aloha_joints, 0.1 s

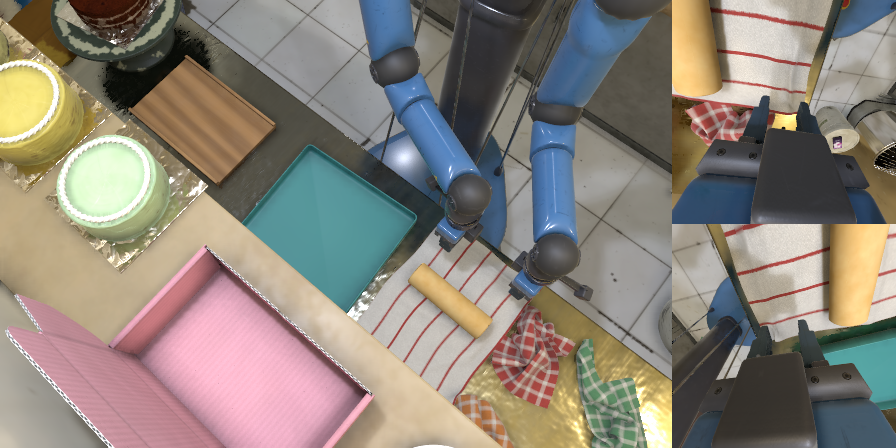R joints -55 16 85 -1 -99 -24, 350 161 892, 3 2 -100, 98 -20 3, 40. L joints 23 -8 111 0 -103 -125, 363 336 879, 0 0 -100, -98 20 0, 40. Torso joints 766. Base. Camera 769 198 2078, -25 -22 -94, -53 85 -5
[0.401, -0.132, 1.934, 0.000, -1.797, -2.175, 0.43, -0.955, 0.280, 1.479, -0.012, -1.721, -0.420, 0.42, 0.766, 0.000, 0.000, 0.000]

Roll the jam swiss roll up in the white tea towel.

[0.387, -0.151, 1.902, 0.001, -1.746, -2.160, 0.43, -0.961, 0.244, 1.474, 0.013, -1.674, -0.411, 0.42, 0.766, 0.000, 0.000, 0.000]
